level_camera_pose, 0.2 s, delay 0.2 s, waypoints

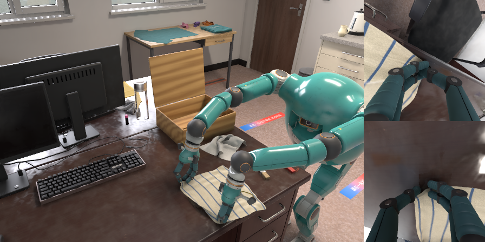R 13 787 863, -20 97 -13, 80 24 55, 13, tips 0 -16 145, 12 15 146, -12 14 146. L 146 785 660, -21 97 -14, -44 -22 -87, 0, tips 0 -2 138, 12 1 142, -12 -2 143. Base. Camera 810, 0 51 86, 100 -1 0
R503697466480597487580524555013t500500500i500500500m500500500 L537696415479597486456478413000t500500500i500500500m500500500 B500500500

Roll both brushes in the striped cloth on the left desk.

R503687466480597487580524555027t500493500i500507500m500507500 L536686415480597487446478419036t500530508i500479505m500478503
